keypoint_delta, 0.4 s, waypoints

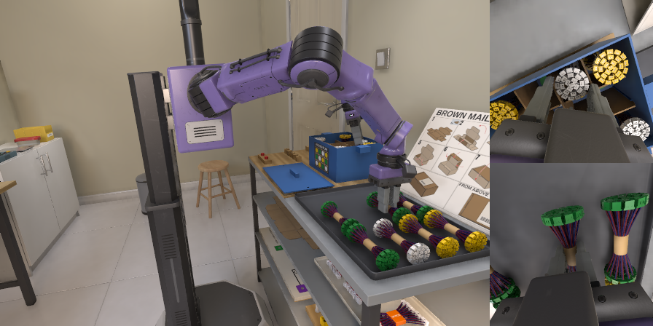R 370 370 721, 0 100 0, 98 0 19, 17. L 435 267 1112, 22 97 -10, -41 0 -91, 53. Base. Camera 407, -2 29 96, 100 7 0

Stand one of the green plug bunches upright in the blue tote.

R493415515502497539484497535 L467440488496479448513503472 B500500500
